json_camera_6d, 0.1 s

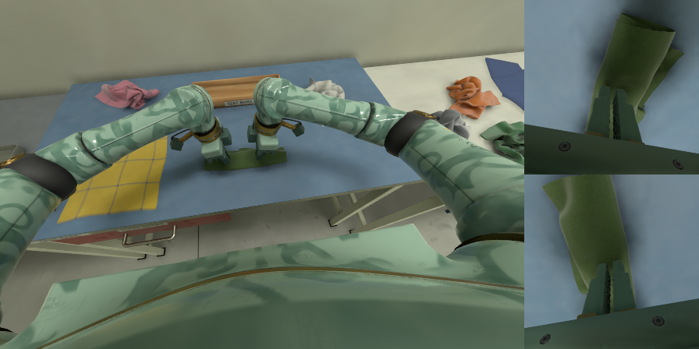R -10 -64 555, -17 48 86, 16 87 -46, 6. L -113 -50 549, 17 44 88, -15 -87 47, 6. Base. Camera 1366, 0 -47 -88
{"right": {"position": [-0.010, -0.064, 0.555], "rotation": [0.972, -0.058, 0.227, 0.160, 0.874, -0.458], "gripper": 0.006}, "left": {"position": [-0.113, -0.050, 0.549], "rotation": [-0.974, 0.211, 0.086, -0.147, -0.871, 0.469], "gripper": 0.006}, "base": [0.000, 0.000, 0.000]}

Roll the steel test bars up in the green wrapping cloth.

{"right": {"position": [-0.010, -0.059, 0.561], "rotation": [0.972, -0.058, 0.229, 0.160, 0.875, -0.457], "gripper": 0.008}, "left": {"position": [-0.112, -0.043, 0.554], "rotation": [-0.973, 0.212, 0.086, -0.148, -0.870, 0.470], "gripper": 0.008}, "base": [0.000, 0.000, 0.000]}
